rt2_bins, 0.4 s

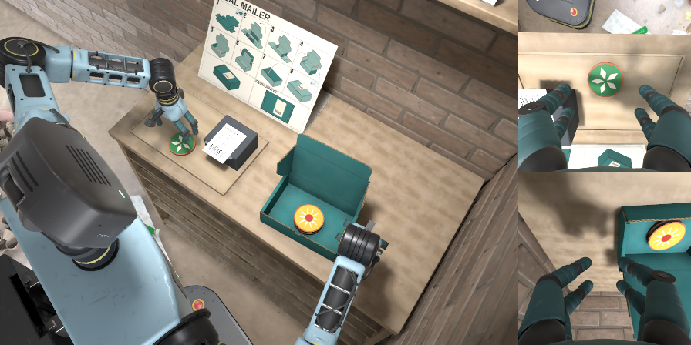R 530 -171 953, 41 13 -90, -31 95 0, 33, tips 19 -25 131, 19 25 131, -19 25 131, -19 -25 131. L 367 413 915, 0 0 -100, -28 96 0, 89, tips 18 53 131, 19 -52 131, -19 -52 131, -19 52 131. Base. Camera 117 -311 1989, 28 38 -88, 79 -61 -1

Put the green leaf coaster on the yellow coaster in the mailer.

0 128 128 128 128 128 128 178 128 128 128 128 128 128 128 128 128 128 128 128 128 128 91 128 128 128 51 128 128 128 128 128 128 128 128 128 128 128 128 128 128 128
